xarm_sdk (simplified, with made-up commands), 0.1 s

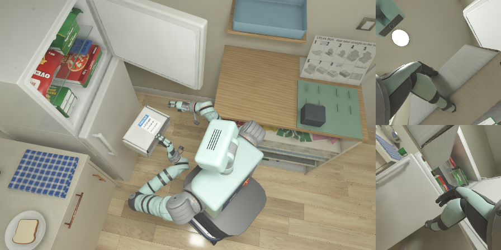R 471 -131 1066, 58 14 -81, 69 45 57, 48, tips 13 9 104, 18 70 106, 3 70 105. L 370 78 1150, 95 19 25, 23 10 -97, 66, tips 12 6 105, 17 -72 108, 3 -74 107. Base. Camera -66 303 2250, 31 -31 -90, -72 -69 -1
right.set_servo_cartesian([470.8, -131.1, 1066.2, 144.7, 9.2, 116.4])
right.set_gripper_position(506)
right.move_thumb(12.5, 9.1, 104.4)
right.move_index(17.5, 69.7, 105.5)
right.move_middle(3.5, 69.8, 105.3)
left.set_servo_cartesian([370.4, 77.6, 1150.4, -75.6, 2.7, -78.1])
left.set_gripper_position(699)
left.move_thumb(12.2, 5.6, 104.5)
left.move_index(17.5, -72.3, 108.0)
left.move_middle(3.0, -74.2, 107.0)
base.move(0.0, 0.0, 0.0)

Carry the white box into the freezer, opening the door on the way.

right.set_servo_cartesian([470.9, -131.0, 1066.3, 144.6, 9.3, 116.3])
right.set_gripper_position(505)
right.move_thumb(12.5, 8.8, 104.1)
right.move_index(17.4, 70.2, 105.2)
right.move_middle(3.4, 69.6, 105.3)
left.set_servo_cartesian([370.6, 77.8, 1151.6, -74.9, 2.6, -78.1])
left.set_gripper_position(547)
left.move_thumb(13.8, -28.2, 105.5)
left.move_index(16.9, -59.7, 108.0)
left.move_middle(4.2, -65.1, 106.0)
base.move(56.1, 1.7, 1.9)
